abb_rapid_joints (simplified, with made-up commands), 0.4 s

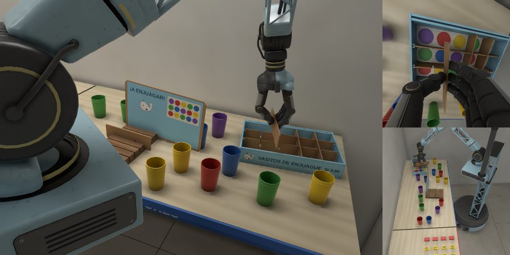R joints 2 52 25 91 137 -43 -91, 807 153 145, 12 -12 -98, 73 -67 17, 0, tips 0 -12 175, 30 10 178, 0 10 177, -30 10 178. Torso joints 626. Base. Camera 47 -386 584, 53 70 -49, 82 -58 5
MoveAbsJ [2.2,51.9,25.0,90.7,136.8,-43.0,-91.4], v10, fine, tool0;
g_MoveTo 0.0;
Set_thumb [0.0,-11.8,175.3];
Set_index [30.3,9.5,177.9];
Set_middle [0.0,10.0,177.3];
Set_ring [-30.3,10.3,177.7];
Set_torso [626.3];
Set_base [0.0,0.0,0.0];

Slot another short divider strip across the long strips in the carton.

MoveAbsJ [1.2,58.3,24.5,80.2,138.7,-46.6,-91.0], v150, fine, tool0;
g_MoveTo 0.2;
Set_thumb [0.0,-1.5,171.0];
Set_index [30.3,4.7,176.1];
Set_middle [0.0,6.2,176.3];
Set_ring [-30.3,5.8,176.2];
